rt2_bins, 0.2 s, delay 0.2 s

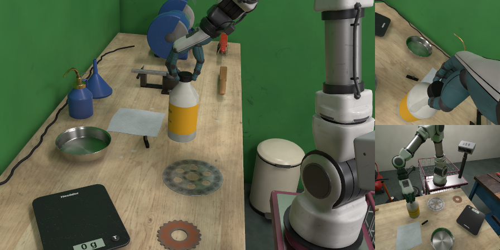R 632 -450 200, 0 0 -100, 99 13 0, 32, tips 15 23 124, 22 69 125, 4 71 124, -12 65 122. Camera 541 660 666, 6 -87 -49, -99 -10 6

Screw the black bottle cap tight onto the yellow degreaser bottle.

0 128 128 127 128 129 82 210 128 128 128 128 128 128 128 128 128 128 128 128
